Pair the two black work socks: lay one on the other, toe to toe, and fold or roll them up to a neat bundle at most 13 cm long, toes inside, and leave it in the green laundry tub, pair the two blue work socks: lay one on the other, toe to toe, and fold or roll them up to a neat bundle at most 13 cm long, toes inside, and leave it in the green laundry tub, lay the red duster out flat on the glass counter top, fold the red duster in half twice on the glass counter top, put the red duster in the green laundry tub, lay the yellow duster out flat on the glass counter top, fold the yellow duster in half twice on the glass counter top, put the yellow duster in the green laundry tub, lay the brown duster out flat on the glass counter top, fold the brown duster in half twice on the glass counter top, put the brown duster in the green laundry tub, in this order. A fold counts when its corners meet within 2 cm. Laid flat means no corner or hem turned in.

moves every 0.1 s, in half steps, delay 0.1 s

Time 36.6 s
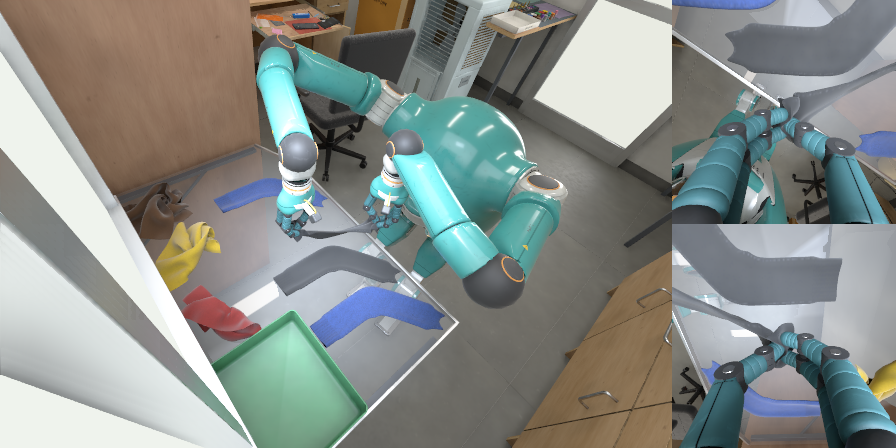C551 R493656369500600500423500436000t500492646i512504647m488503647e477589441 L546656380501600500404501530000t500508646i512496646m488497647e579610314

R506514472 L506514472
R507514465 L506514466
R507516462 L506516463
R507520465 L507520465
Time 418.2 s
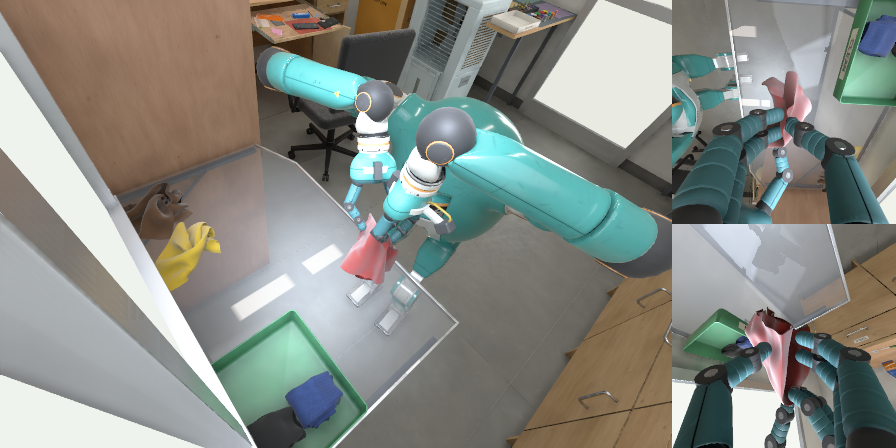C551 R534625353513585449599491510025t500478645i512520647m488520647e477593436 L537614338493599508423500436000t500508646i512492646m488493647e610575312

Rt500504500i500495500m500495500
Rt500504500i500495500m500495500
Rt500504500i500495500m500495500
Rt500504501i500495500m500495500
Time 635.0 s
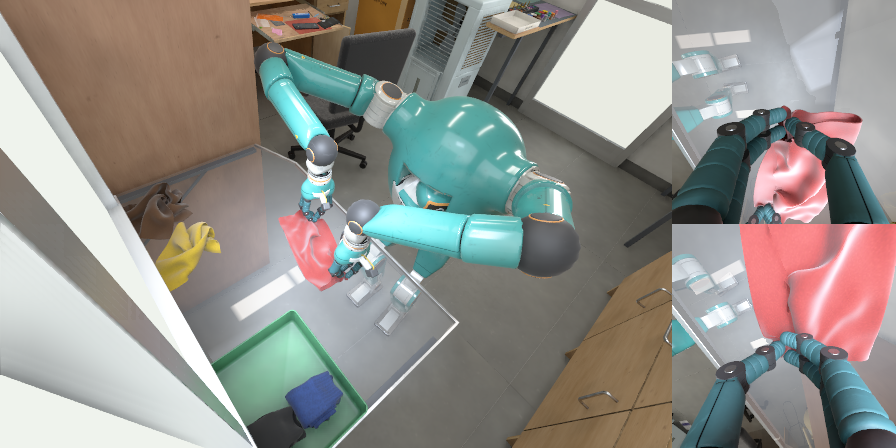C551 R506677399500600500406500466000t500493647i512504647m488506647e470603462 L526677353497600504415499447000t500511647i512495647m488496648e586587317

Rt500525485i500484491m500481490 Lt500488495i500506497m500508496
Lt500479490i500511493m500515492
Lt500473485i500516490m500520489
hold
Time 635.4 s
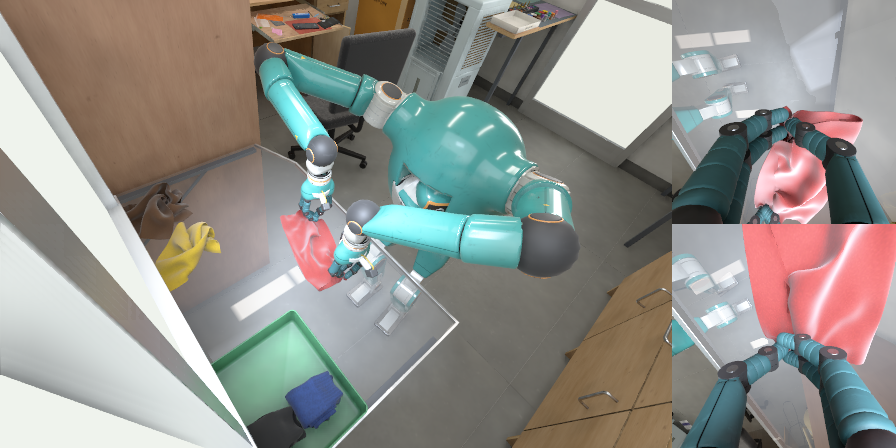C551 R505677399500600500406500466000t500496645i512501645m488505646e470603462 L526678353497600504415499447000t500509646i512497646m488497647e586587317

hold
hold
R499492501 L501494499
R497480500 L501482499
R497472500 L500472500
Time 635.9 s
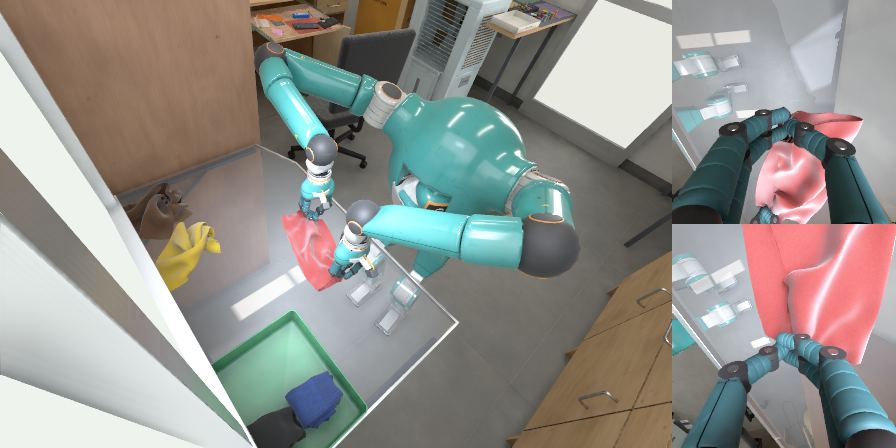C551 R505676399500600500406500466000t500497645i512500645m488505646e470603462 L526677352497600504415500447000t500508646i512497646m488497647e586587317

R497472500 L500470500
R497472500 L499472499e509482506
R497474500e504486507 L499474499
R500484500e504486501 L500484500
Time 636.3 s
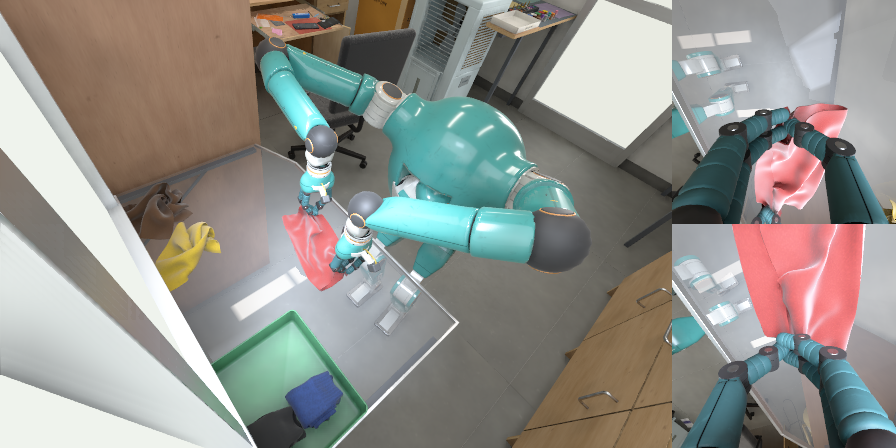C551 R505670399500600500406500466000t500497645i512500645m488505646e471600464 L526671352497600504415500447000t500508646i512497646m488497647e588584317

R500494500
hold
hold
hold
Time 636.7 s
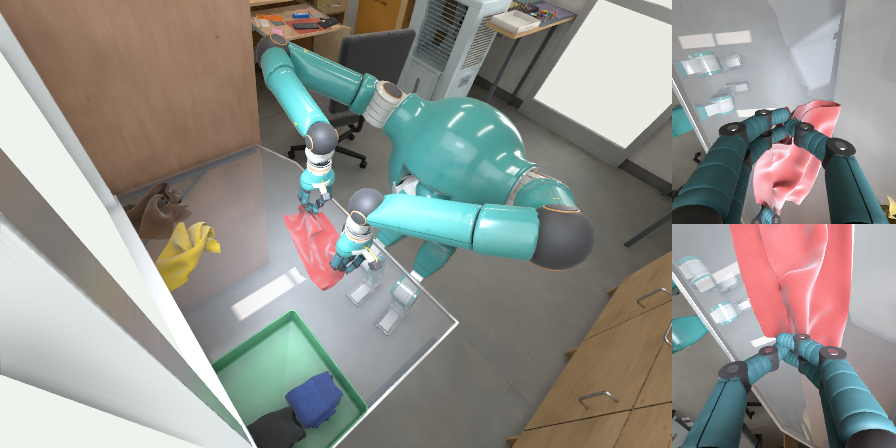C551 R505669399500600500406500466000t500497645i512500645m488505646e472599465 L526669352497600504415500447000t500508646i512497646m488497647e589582317

hold
R496478501501496499500 L503478503500498500500
R493456501501490499500 L503456506501496499500
R492446503501488499500 L504444507500494497500
R493446504503488497500 L506446508500494497500
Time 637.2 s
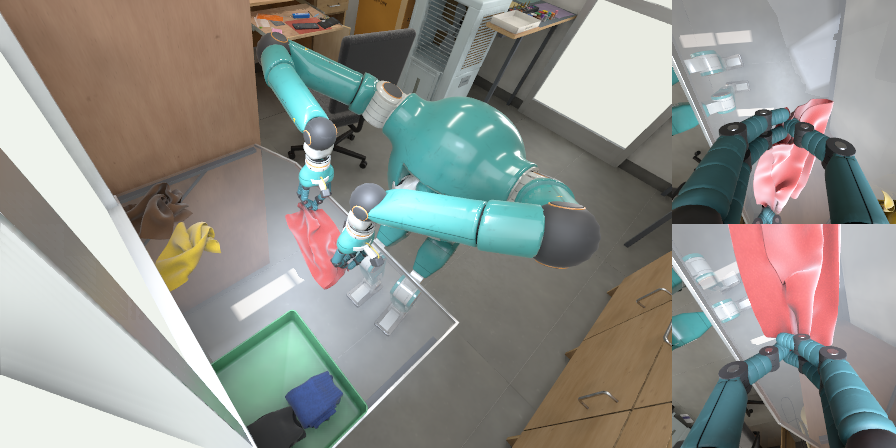C551 R504664399500600500407501463000t500498645i512500645m488505646e472597466 L526664353497600504416500445000t500508646i512497646m488497647e590580318

R493446504503488497500 L507446510501494499500
R494444506503488497500 L507442513503494497500
R496440507504486496500 L510440516503496494500
R496436510504486493500 L513436518504496493500i500516492
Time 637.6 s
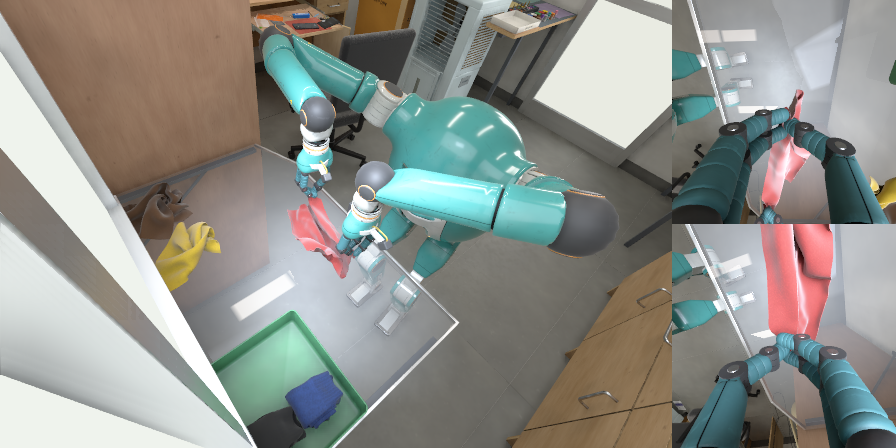C551 R503652401502600502411503455000t500498645i512500645m488505647e473594468 L528652355499600505419502442000t500508646i512497646m488497647e593576319

R497434511506488491500 L516434521504496490500
R500434511506488491500e508480503 L517432523504496490500
R503434514507488493500e510476501 L520436525506496491500e506486508
R506436517507490493500t500521487 L521438527506496491500e504492504
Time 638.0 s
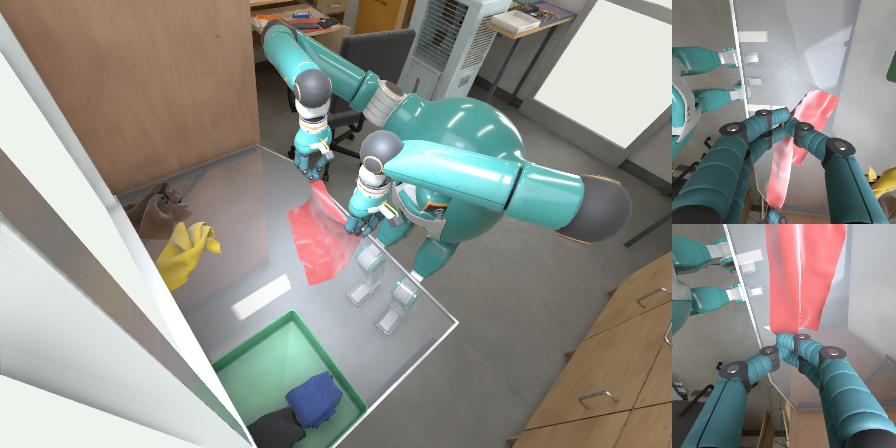C551 R502638403508600506416510446000t500498645i512500645m488505647e475590469 L531638360505600508421509439000t500508646i512498646m488497647e595571322

R510442518506490491500 L524442527506496491500e501494504
R514448523506492491500 L526446528506498491500e499500501
R518450527504494493500 L528448531504498490500e500498503
R523452528504494493500 L531452531504498490500e503488508
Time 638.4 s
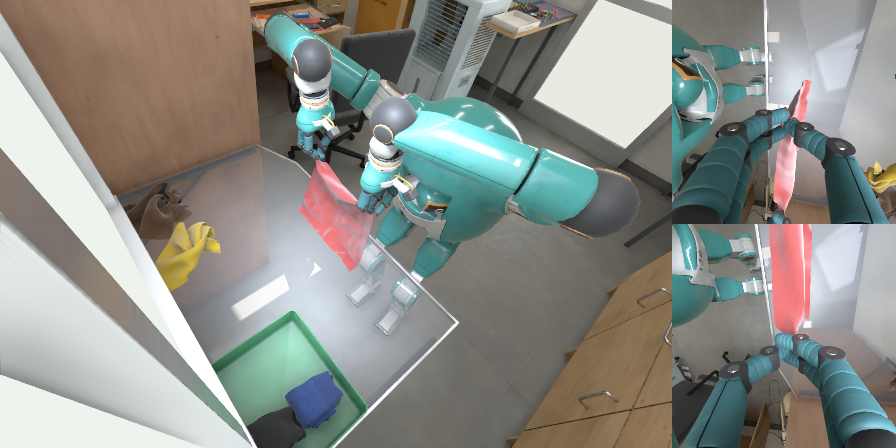C551 R505624408514598511422518440000t500498645i512498644m488505646e477586470 L537624367511599513423517438000t500508646i512498646m488497647e596569323

R523452528506494491500 L531452534506500491500e507482513
R523456525507496493500 L530456530506500491500e507482513
R513474516504498496500 L518474518
R504490504501498499500
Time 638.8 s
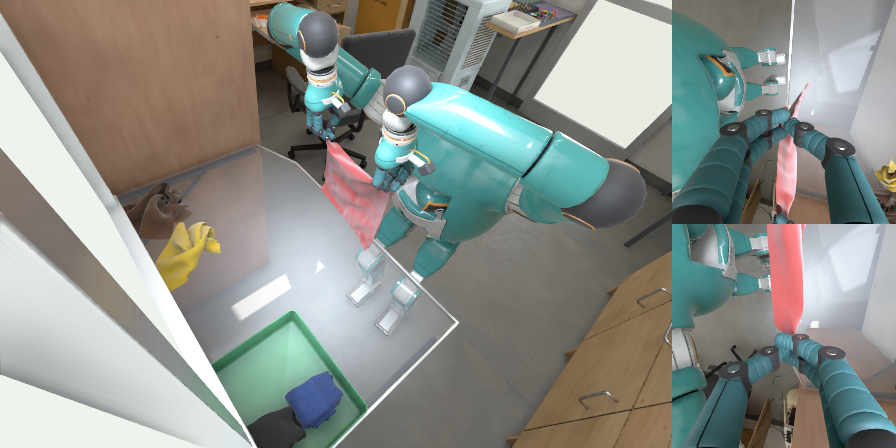C551 R510614414518597515425523438000t500498645i512498644m488505646e479583471 L544614374517597517425523438000t500508646i512498646m488497647e598566325

hold
L499502499501500499500
hold
hold
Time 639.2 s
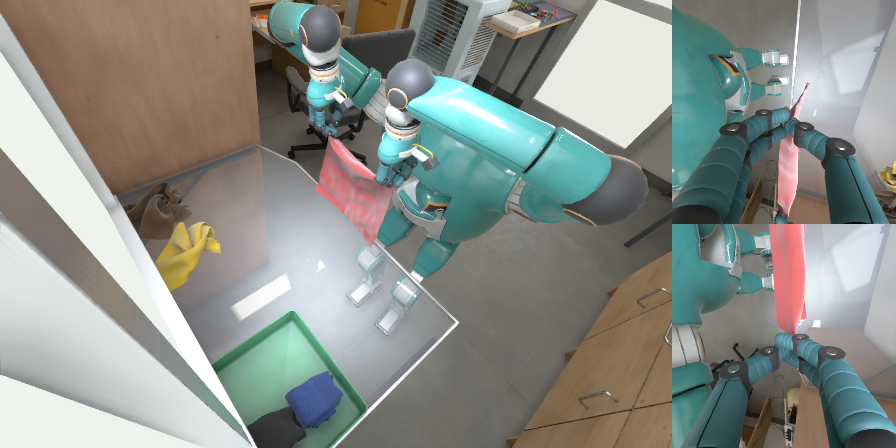C551 R510613414518597515425524438000t500498645i512498644m488505646e479583471 L544614374517597517425524438000t500508646i512498646m488497647e598566325

hold
hold
hold
hold
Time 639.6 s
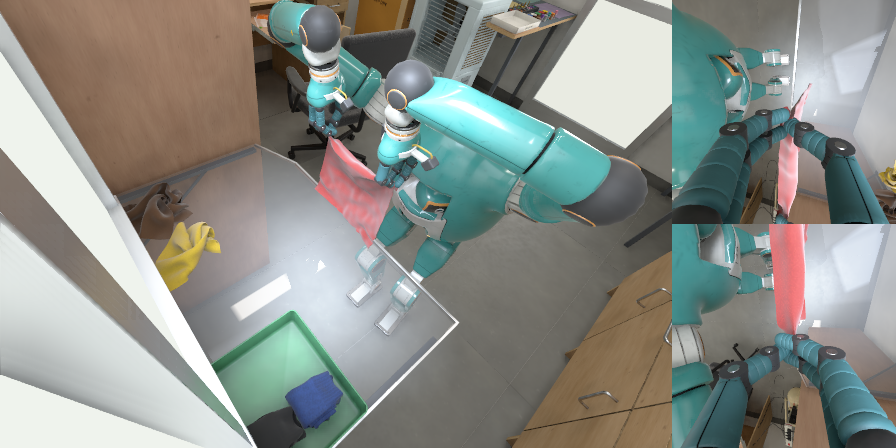C551 R510614414518597516425524438000t500498645i512498644m488505646e479583471 L544614374517597517425524438000t500508646i512498646m488497647e597566325

hold
hold
hold
hold
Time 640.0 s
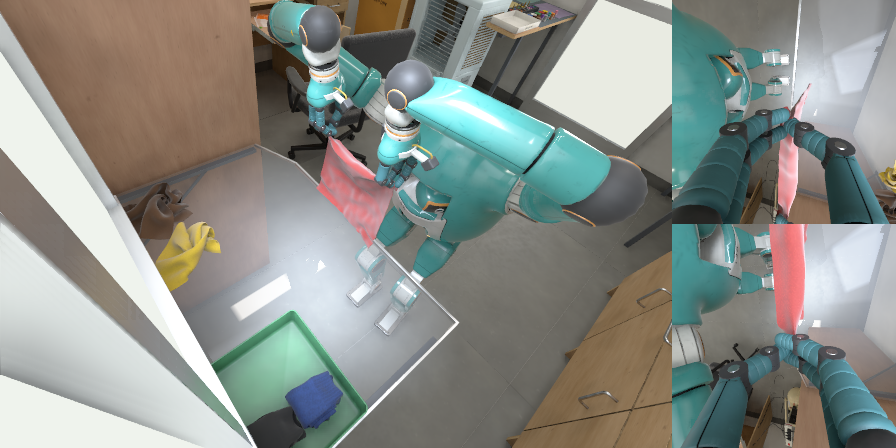C551 R510614414518597516425524438000t500498645i512498644m488505646e479583471 L544614374517597517425524438000t500508646i512498646m488497647e597566325

hold
hold
hold
hold
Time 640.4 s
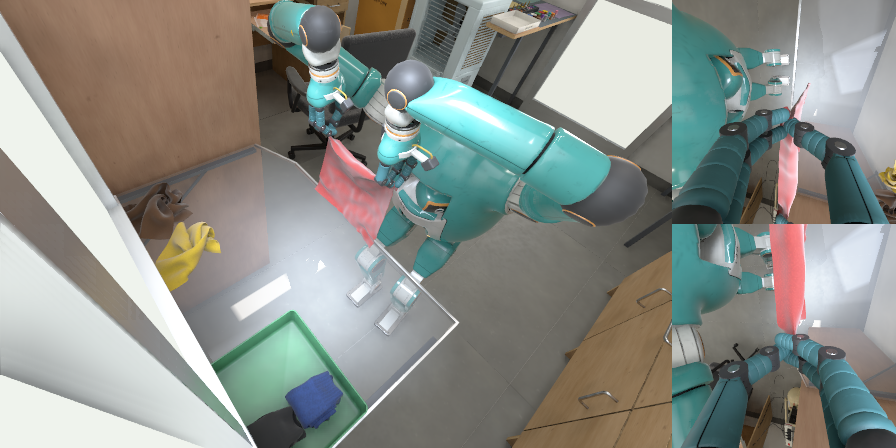C551 R510614414518597516425524438000t500498645i512498644m488505646e479583471 L544614374517597517425524438000t500508646i512498646m488497647e597566325

hold
hold
hold
hold
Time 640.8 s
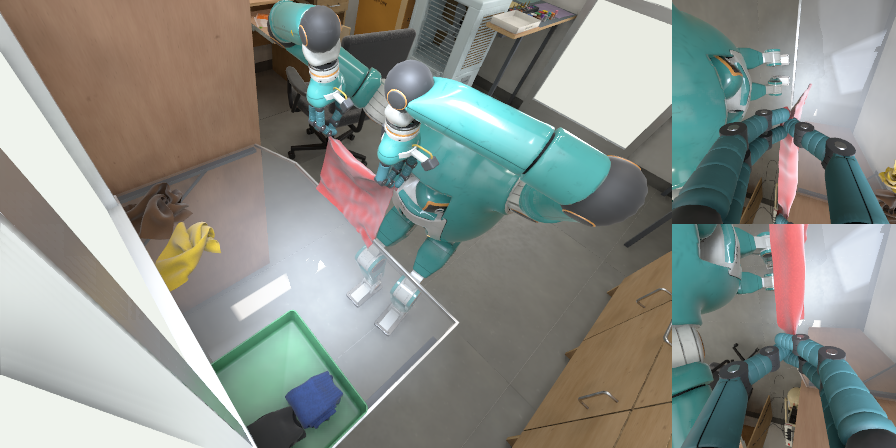C551 R510614414518597516425524438000t500498645i512498644m488505646e479583471 L544614374517597517425524438000t500508646i512498646m488497647e597566325

hold
hold
R521508518499500501500 L523508517497500500500e504508490
R544518535497500503500 L545516534496500501500e508510486
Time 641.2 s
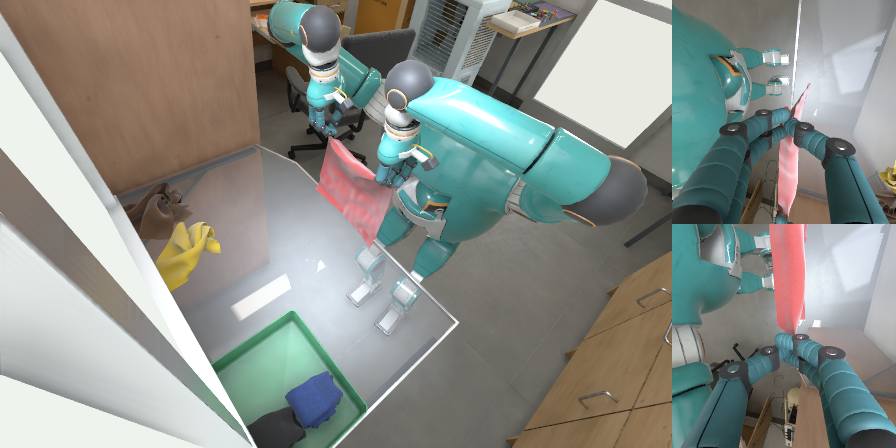C551 R510614414518597515425524438000t500498645i512498644m488505646e479583471 L544614374517597517425524438000t500508646i512498646m488497647e597566325

R550524541497500503500 L552524538494500503500e506514483
R543528534 L544530532496500501500e501512487
R530540524501500496500 L531542523501500496500e496516487
R520554517506500491500 L520554514506500491500
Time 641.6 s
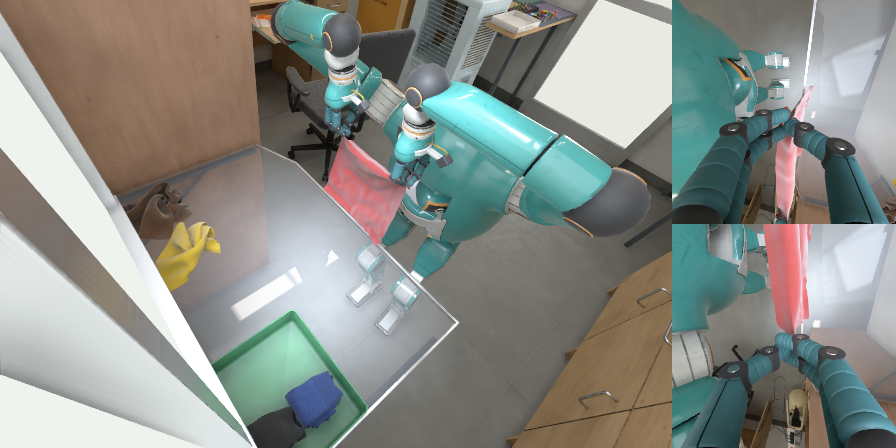C551 R521621423517598514425522438000t500498645i512498644m488505646e480585479 L555621382517598514425522438000t500508646i512498646m488497647e598569322

R511562508507500490500 L511562508507500490500
R507566504507500490500 L507566504510500490500
R500566500507500490500 L501564501510500490500
R493562496508500491500 L494562494507500490500
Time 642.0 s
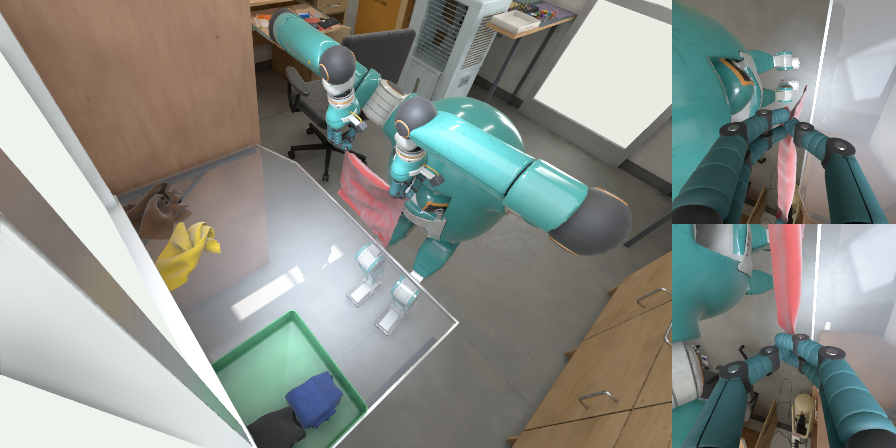C551 R523633424523595519427530439000t500498645i512498644m488505646e478588479 L557633384523595520427530439000t500508646i512498646m488497647e596574319

R482556487506500494500 L483556486506500494500
R472548477501500496500 L472548477503500497500
R463542469500500497500 L462542470501500499500
R457538466501500499500e490512479 L457538466501500499500
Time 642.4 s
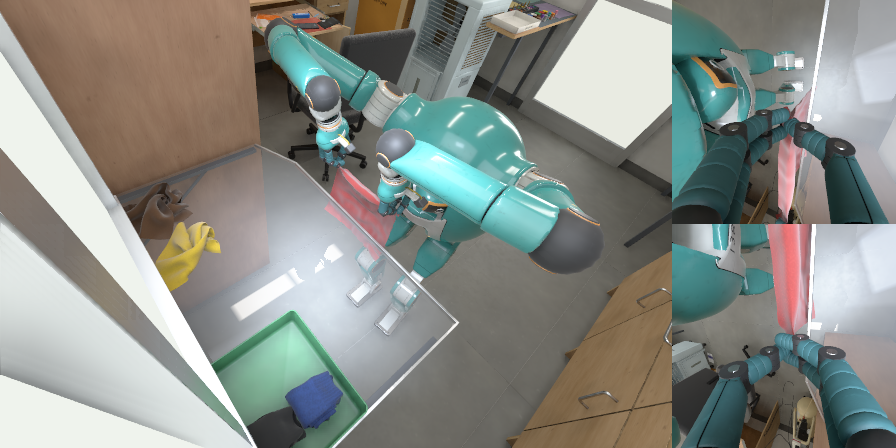C551 R518645421527594523428535440000t500498645i512498644m488505646e475593477 L552645380527594522428535440000t500508646i512498646m488497647e591582316

R456538465e491510475 L456538465
R456536465501500499500 L455536466501500499500e482526499
R456536465 L455536466e479526501
R453536465 L453534465e480524503
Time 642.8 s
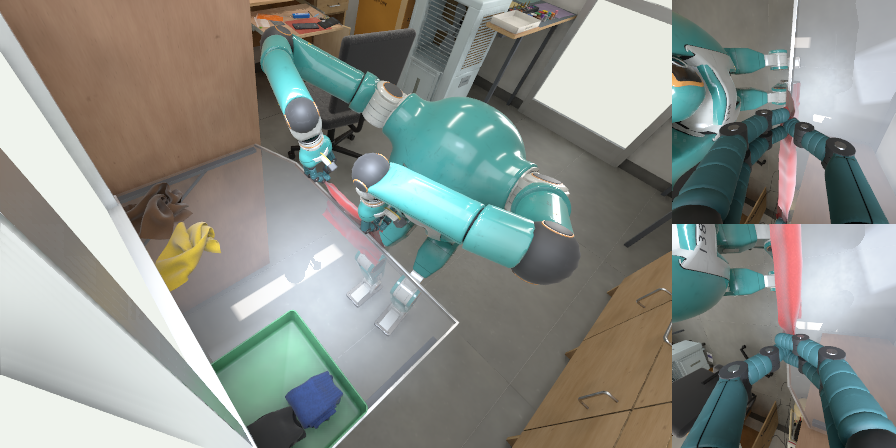C551 R509653413529593524429537441000t500498645i512498644m488505646e473596472 L543653373529593524429537441000t500508646i512498646m488497647e587589315

R453534465 L455532463e480526503
R455530463497500503500 L453530465499500504500e482522504
R455526463496500504500 L453528465
R453526465496500504500 L453528465496500504500
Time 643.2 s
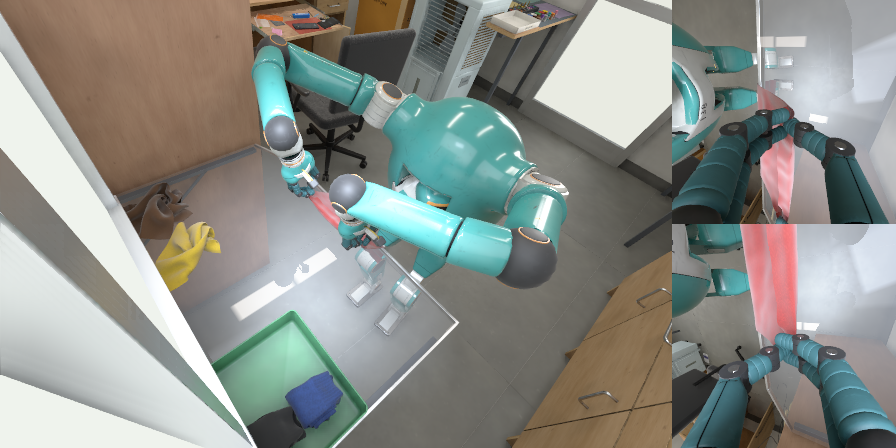C551 R499660405528593523428536441000t500498645i512498644m488505646e471600466 L533660365528593523428536440000t500508646i512498646m488497647e583594316

R452526463496500504500 L452526463496500504500
R452528463497500506500 L450526465496500504500
R453526465497500506500 L452526463496500504500
R456522465496500504500 L455524466497500506500
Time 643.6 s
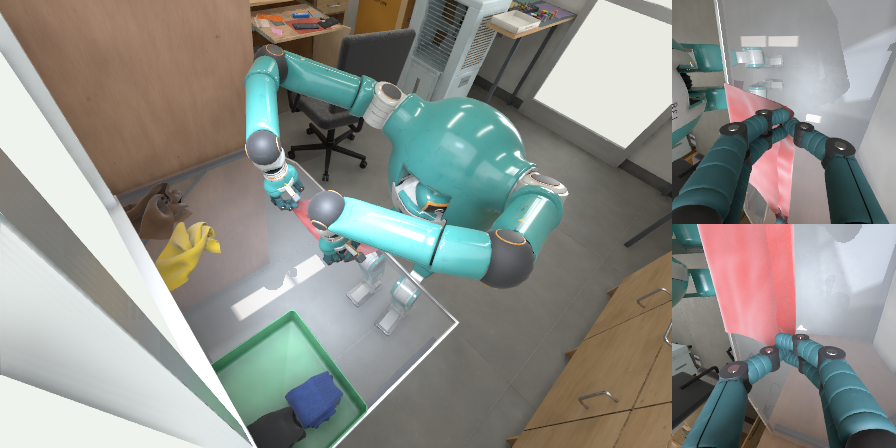C551 R488665397525594521427533440000t500498645i512498644m488505646e470603459 L522666357526594521428533439000t500508646i512498646m488497647e578599318

R457518466494500506500e500502475 L457518469496500507500
R457516469493500507500 L457516469493500507500
R460512469494498509500 L459512470493500507500
R462514470494500509500 L459514470494500509500
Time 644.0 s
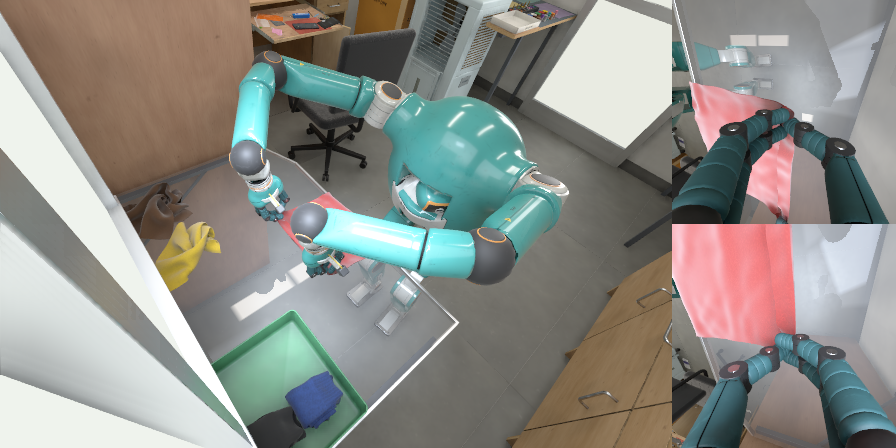C551 R478670389521596517426527438000t500498645i512498644m488505646e470605453 L512670349521596517426527438000t500508646i512498646m488497647e572604322

R462510470493500507500 L462510470494500509500
R463508472493500507500 L463508472494500509500
R465506473493500510500 L465506473494500509500
R466504475493500510500 L466506475492500509500
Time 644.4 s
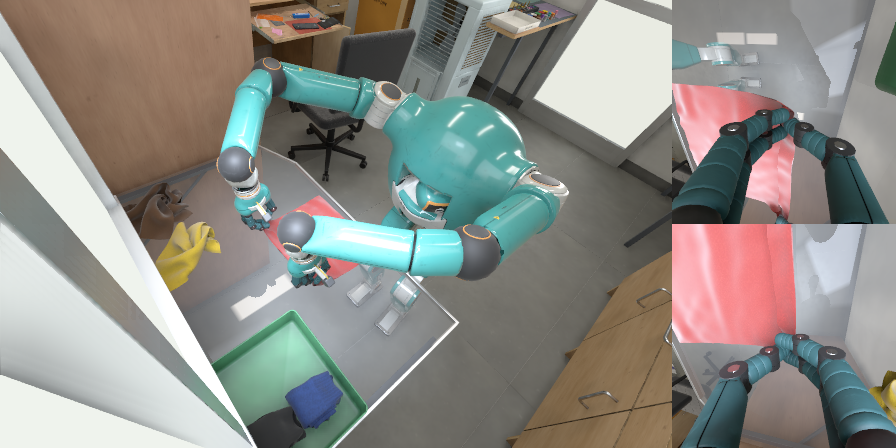C551 R470671384516598513425521438000t500498645i512498644m488505646e470606450 L505671343516598514425521438000t500508646i512498646m488497647e570606324

R467504476492500509500 L467506476492500509500
R470504476492500509500 L467504476493500510500
R469504477493500510500 L469504477493498510500
R472502477494500509500 L470502479493500507500
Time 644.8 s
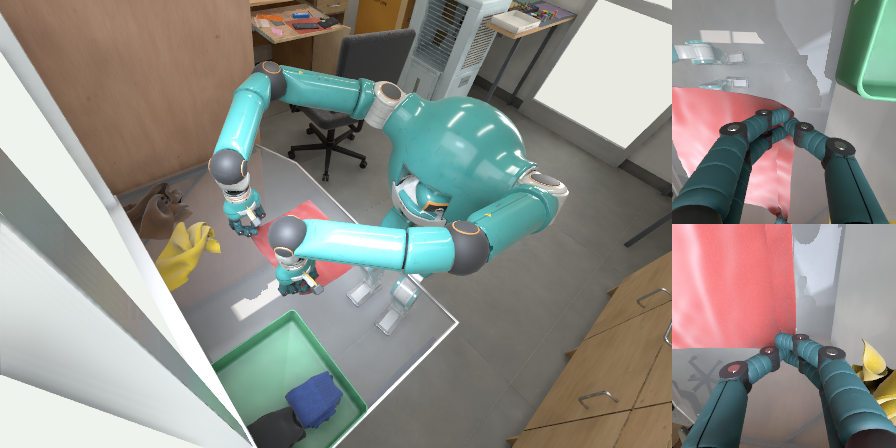C551 R463672378510599508424513437000t500498645i512498644m488505647e470607447 L498672338510599509424513436000t500508646i512498646m488497647e567607327

R483502486 L482502487496500504500
L493500496
R500500500499500501500 L500500500499500501500
L500498500
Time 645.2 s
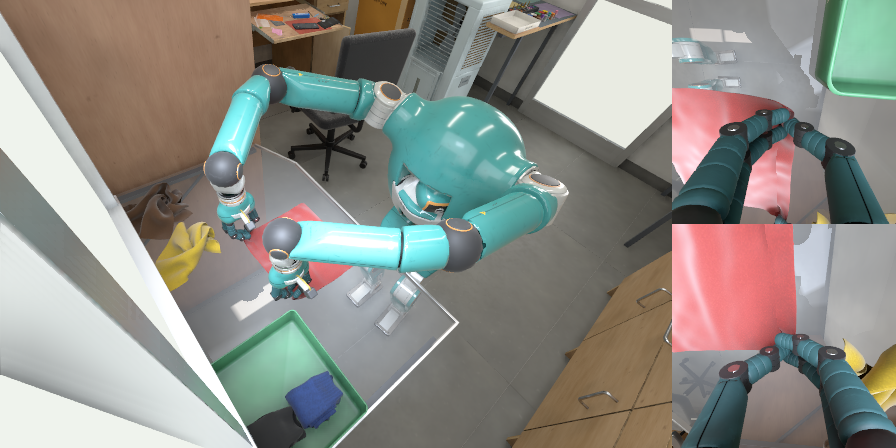C551 R460673376507600506423509437000t500498645i512498644m488505647e470608445 L494673335507600506424509436000t500508646i512498646m488497647e565608330

hold
L500500500
R500496500 L501498501
R506480506499500501500 L509482506499500501500
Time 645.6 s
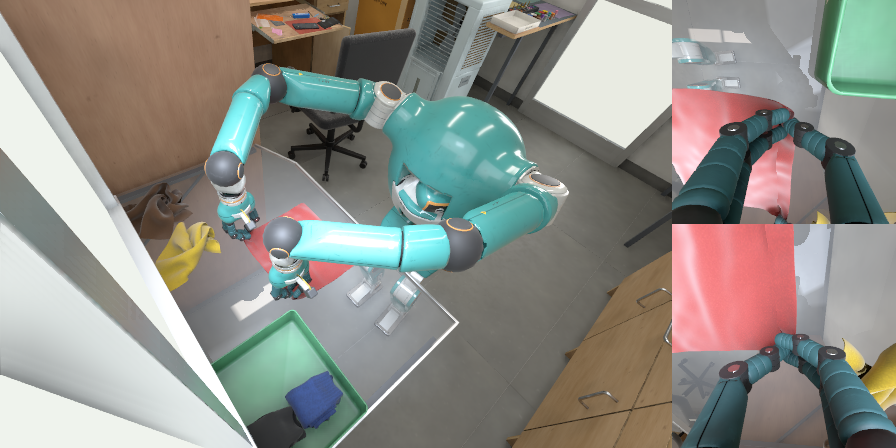C551 R460672376507600506423509437000t500498645i512498644m488505647e470608445 L494673335507600506424509436000t500508646i512498646m488497647e565608330

R513464513497500503500 L516464513497500503500
R520458517497498503500e504470527 L521456515497500506500
R523460520497500503500 L523458517e525458486
R527462521499500504500 L527464521497500503500e527462484
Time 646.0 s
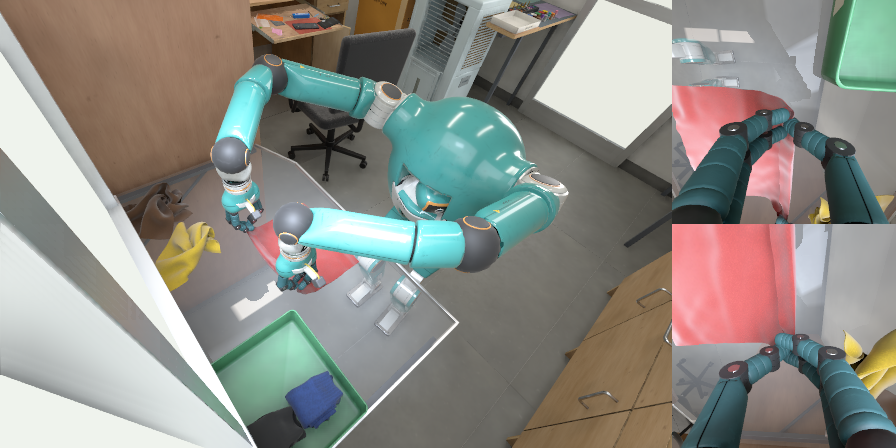C551 R464664379504600503423505436000t500498645i512498644m488505647e471603451 L499665338504600504423505436000t500508646i512498646m488497647e570600326

R528464525497500506500 L530466527496500504500e530460484
R533472530494500506500 L534474528496500504500e531466483
R537482534496500504500 L537480531496500504500e531472483
R538482532496500504500 L538480532496500504500e530468487
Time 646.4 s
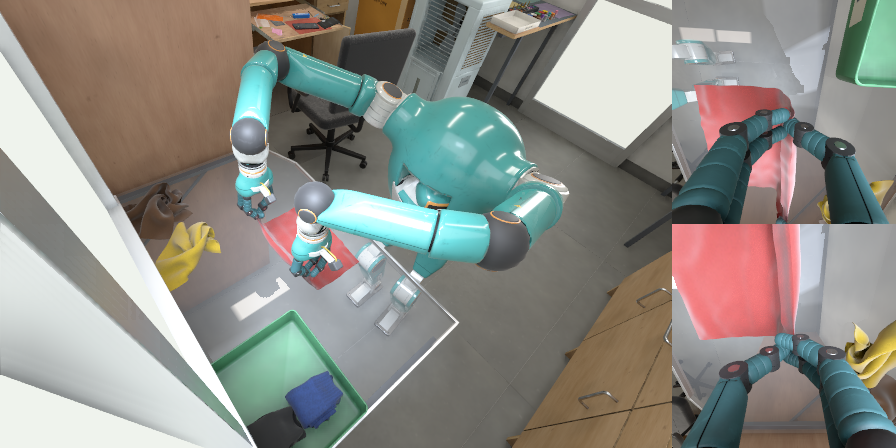C551 R470659384500600500423500436000t500498645i512498644m488505647e471599457 L504659343501600501423501436000t500508645i512498646m488497647e575594323

R540490534497500503500 L541490535497500503500
R541498535497500503500 L541498535499500501500
R540506534 L540504534497500503500
R538512532499500501500 L538512532
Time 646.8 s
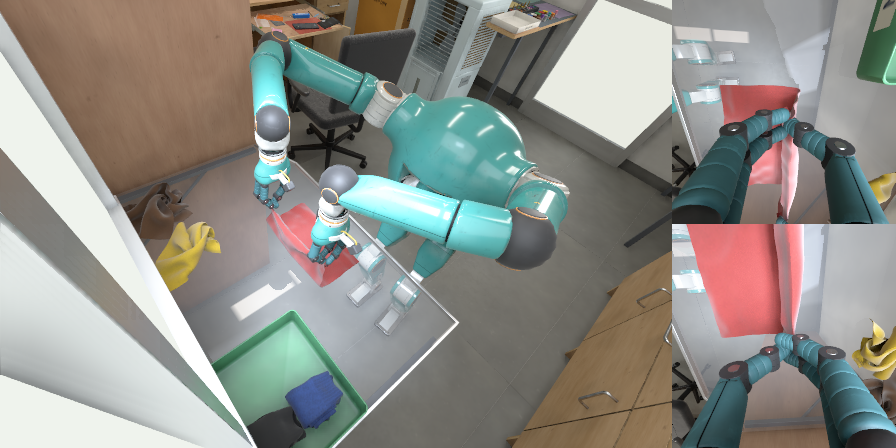C551 R478657392497600498423496436000t500498645i512498644m488505647e472597466 L513657351498600498423497436000t500508645i512498646m488497647e580589320

R537518531 L537518531
R534524528499500501500 L534524528499500501500
R531526525 L531528525
R528530525 L530532524
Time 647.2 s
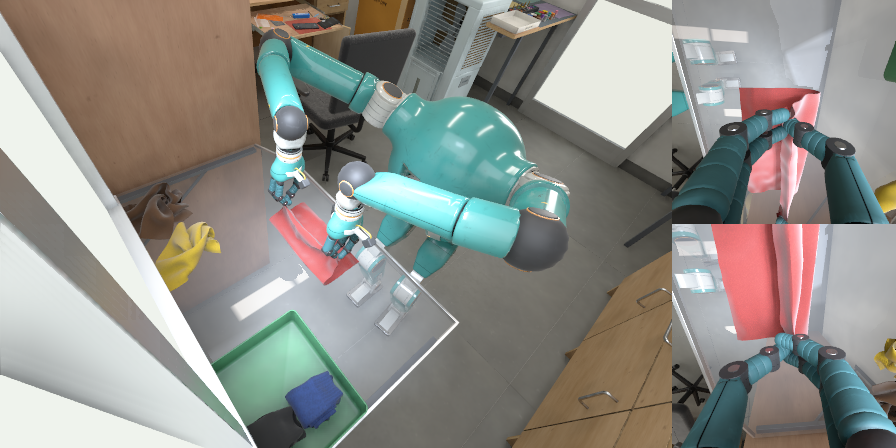C551 R486661398496600497423495436000t500498645i512498644m488505647e473598472 L520662357496600496423495436000t500508645i512498646m488497647e583587319

R526534523 L526534520
R523536520 L521536518
R518534515 L520534517
R511522511 L514520511
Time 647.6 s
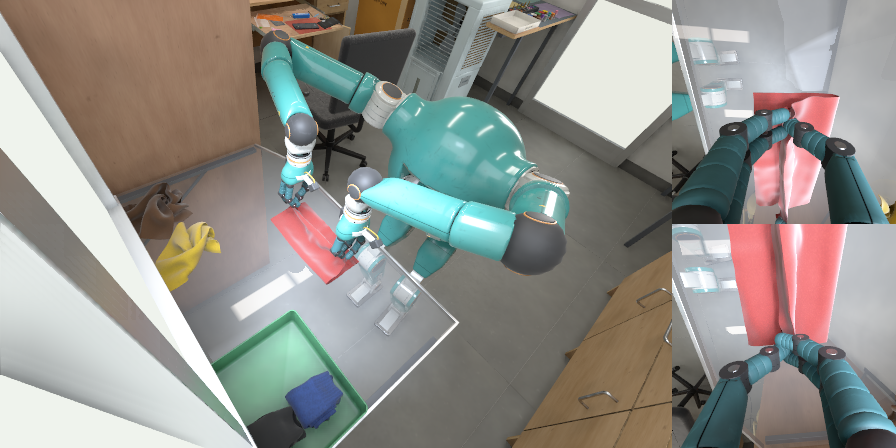C551 R492670403496600497423495436000t500498645i512498644m488505647e473601475 L526670362496600496423495436000t500508645i512498646m488497647e583589318

hold
L500500500
hold
L500502500501500499500
R503502500506500494500 L501502501506500494500
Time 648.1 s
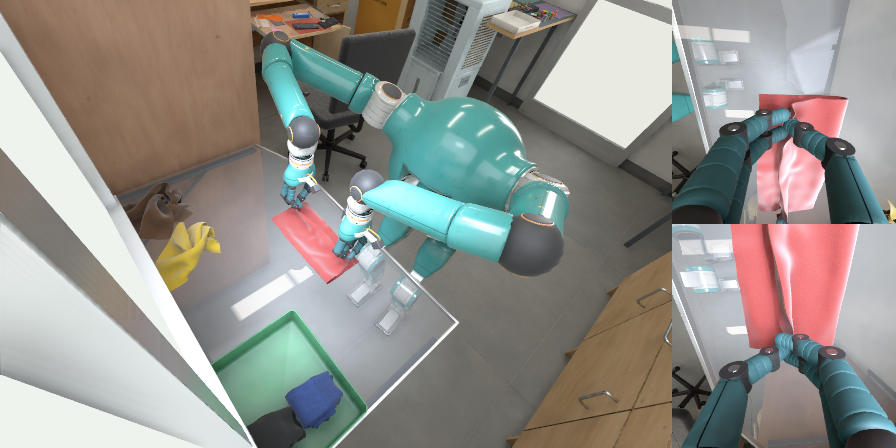C551 R492670404496600497423495436000t500498645i512498644m488505647e473601475 L527671363497600497423495436000t500508645i512498646m488497647e583589318

R506504503510500487500 L506502503511500489500
R506506506513500484500 L507504504513500484500
R504506507514500483500 L504506504514500483500
R503510503517500480500 L503510503517500480500
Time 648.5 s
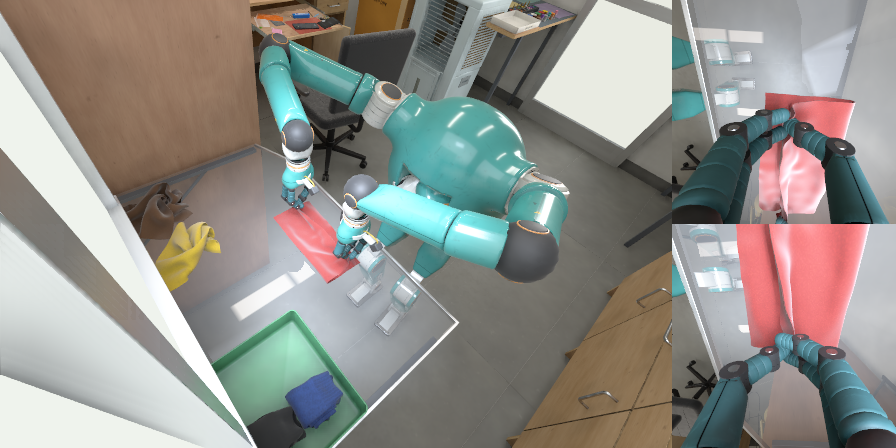C551 R493671405505600504423507436000t500498645i512498644m488505647e472602474 L528671364505600504423507436000t500508645i512498646m488497647e582592317

R500516500518500479500 L500516500520500477500
R497516497514500483500 L497516497514500483500
R496512496510500490500 L494512497507500490500
R497508497506500494500e499500484 L494508497503500494500
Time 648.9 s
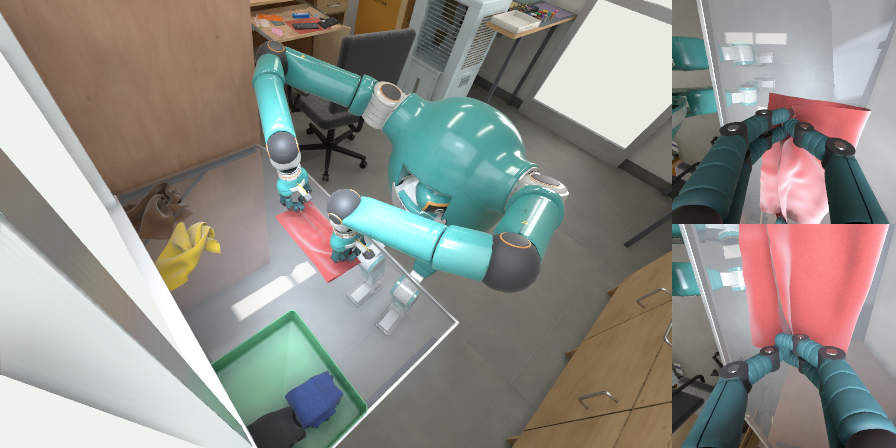C551 R494674405518597515425524438000t500498645i512498644m488505647e471604468 L528674364519597516426524438000t500508645i512498646m488497647e579599316

R496508499504500496500 L497508497504500496500
L499506499
R499502499 L499502499
hold
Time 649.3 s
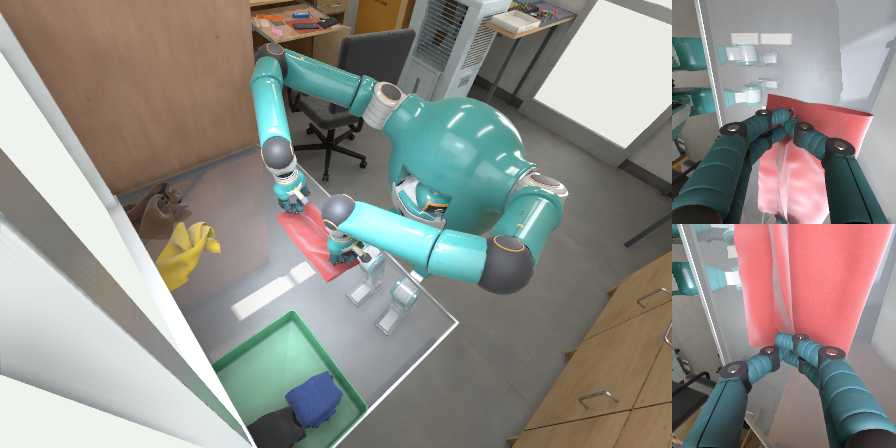C551 R493675404521596518426527439000t500498645i512498644m488505647e470604466 L528676363521596518426528438000t500508645i512498646m488497647e578602316

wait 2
R500498500t500517489i500491495m500484492 L500498500t500479488i500512493m500516491
Rt500503495i500504499m500497496 Lt500493495i500500498m500502496e497490506
R500498500t500486500i500513501m500510499 L500498500t500508499i500486500m500487499
Rt500485501i500519502m500515500 Lt500514500i500482501m500483500
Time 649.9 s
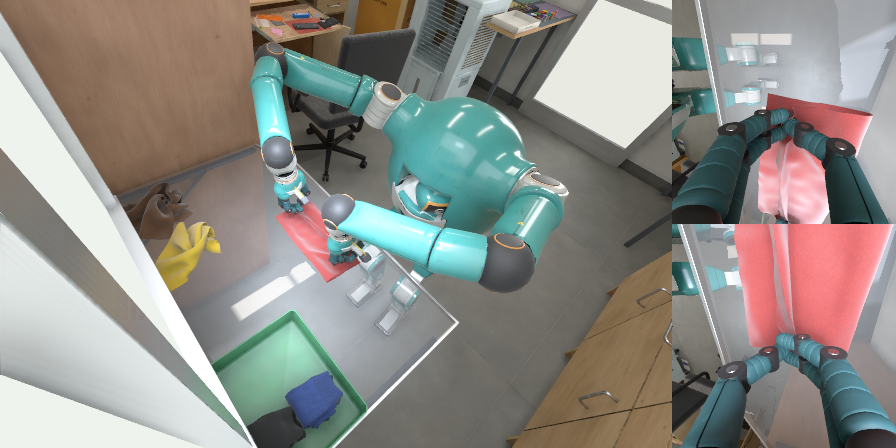C551 R493675404521596518426527439000t500497643i512501644m488506646e470604466 L528675363521596518426527438000t500508645i512496645m488495646e578601317

Rt500478503i500520504m500516502 Lt500516501i500483501m500483501
Rt500488502m500509501 Lt500509501i500491501m500491501
Rt500495501i500506501 Lt500503501i500497501
Rm500501500
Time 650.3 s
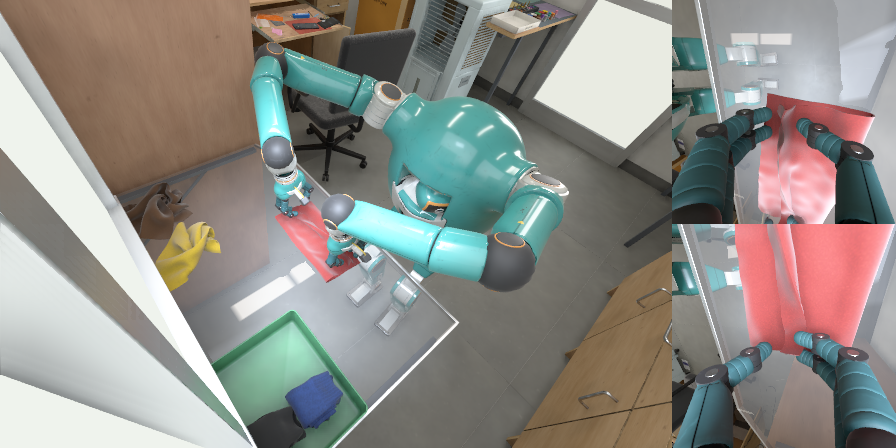C551 R493675404521596518426527439026t500477646i512520647m488521647e470604466 L528675363521596518426527438027t500523645i512479646m488479646e578600317

R499494499m500499500 L499494499t500499500
R499486499499500501500 L499486499499500501500
R497480497497500503500 L497480497497500503500
R497480497496500504500 L497478497496500504500
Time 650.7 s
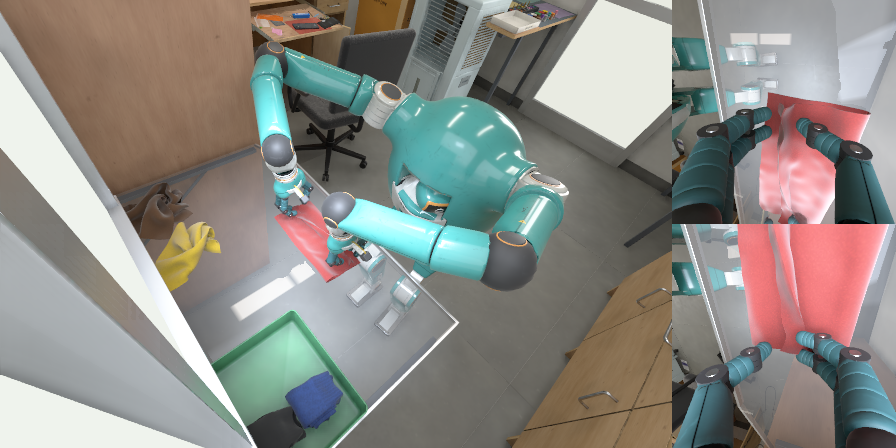C551 R493673404520597517426526438026t500478646i512521647m488521646e471603466 L527673363520597517426526438026t500522646i512479647m488479647e579599317

R494476494494500506500 L493476496494500506500
R489470492493500507500 L489470492493500507500
R486464489493500510500 L486464489493500510500
R486464489492500511500 L484464487492500511500
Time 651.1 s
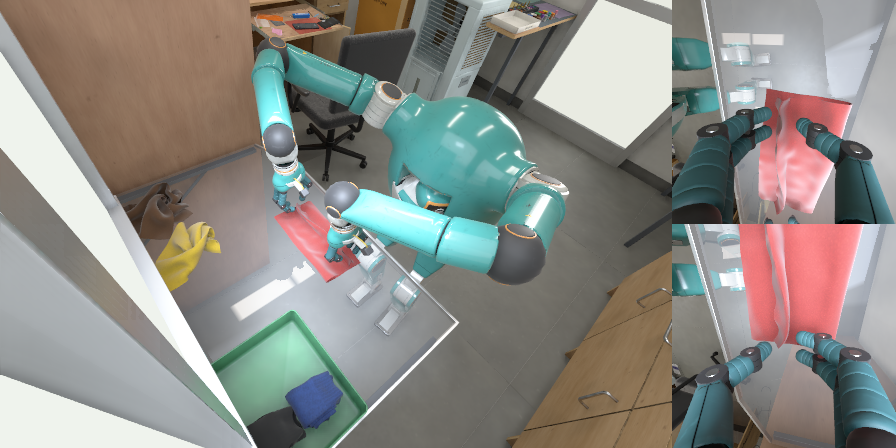C551 R490666402514598512424519437026t500478646i512521647m488521646e471601468 L525666361514598512425519437026t500522645i512479647m488479647e580594318

R490472490494500509500 L490474490492500509500
R494486494 L496486496
R497498497499500501500
hold
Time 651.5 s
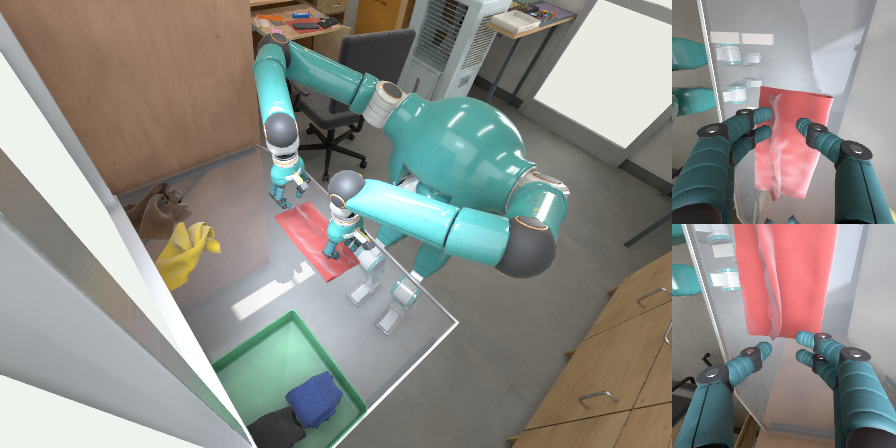C551 R489663401511599509424514437026t500478646i512521647m488521646e472599468 L524663360511599509424514436026t500522645i512479647m488479647e581591318

hold
R503514492507500490500 L492514503508500491500
R506528480515500482500 L482528504515500482500
R504536473518500479500 L477536506518500479500
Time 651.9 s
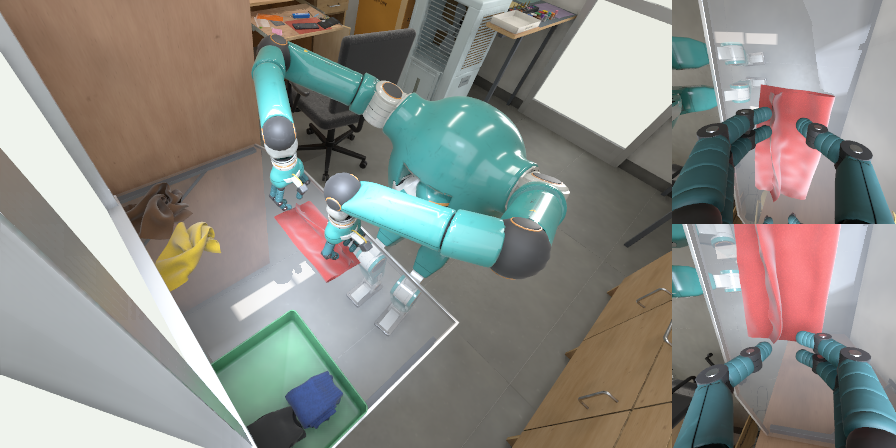C551 R489664400515598512424519437026t500478646i512521647m488521646e471600467 L523665361515598513425520437026t500522645i512479647m488479647e580593319

R503534475517500480500 L479534504517500480500
R503528486510500487500 L487528501511500489500
R503524497 L493522499
R501522501e500502497 L494520497500500500500
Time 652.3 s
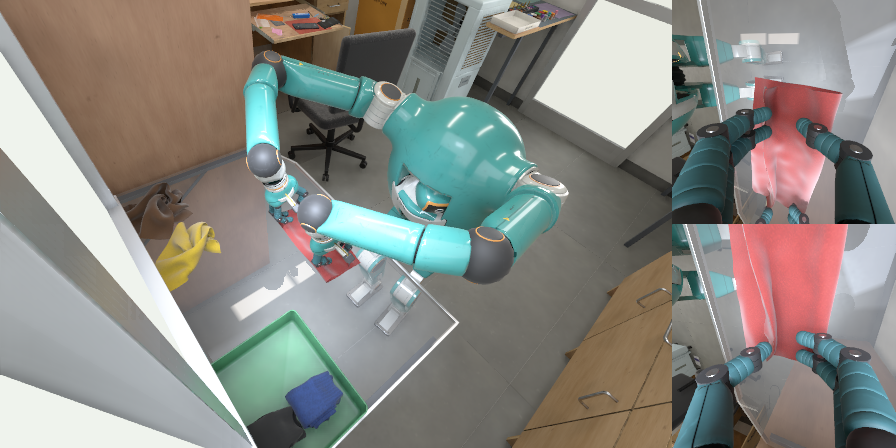C551 R490671396526594522428534440026t500478646i512521647m488521646e470605456 L519671361526594523428535440026t500522645i512479647m488479647e573603321

R500520500 L493520496
R499514499 L496516496
R500510500 L497510497
R500508500 L499510499
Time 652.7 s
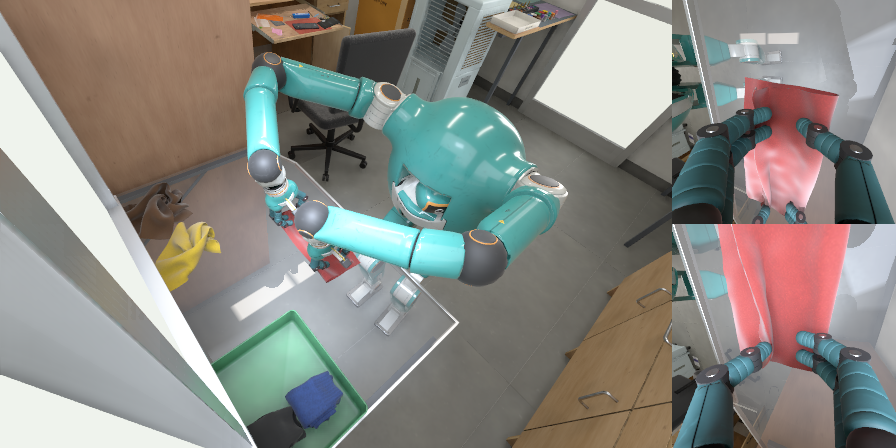C551 R490675396526594522428534440026t500478646i512521647m488521646e470606456 L518675360526594522428534440026t500522645i512479647m488479647e572605322

R503508500 L500510500
R514506508 L513506507
R527504518m500501500 L528504517
R535502524 L538502524t500502501
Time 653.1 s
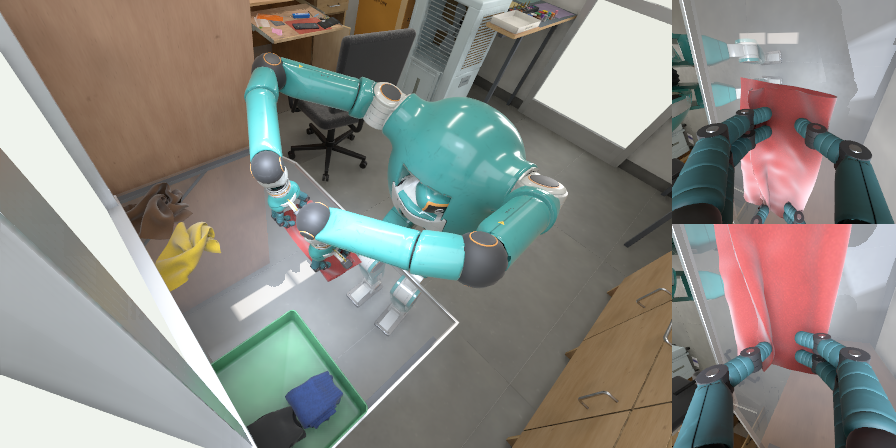C551 R492676397526594521428534440025t500478646i512520646m488520646e470606456 L519676361526594522428534440024t500520645i512479647m488479647e572606321

R540502528m500502501 L543502528t500503501
R541502530i500502501 L545502531
R541502530m500502501 L545502531t500503501
R541502530 L547502530t500503501e513486490
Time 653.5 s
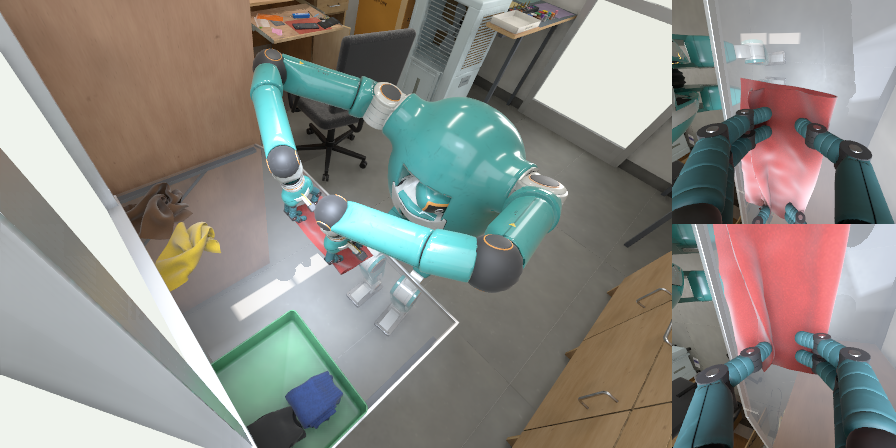C551 R500676402526594521428533440025t500478646i512520646m488520646e470606460 L528676367526594522428534440025t500521645i512479647m488479647e576604318

R541502530i500502501m500502501 L547502530t500504501e511484494
R541502530 L545502531
R538504527 L543502528t500503501
R524504518i500502500 L528502517
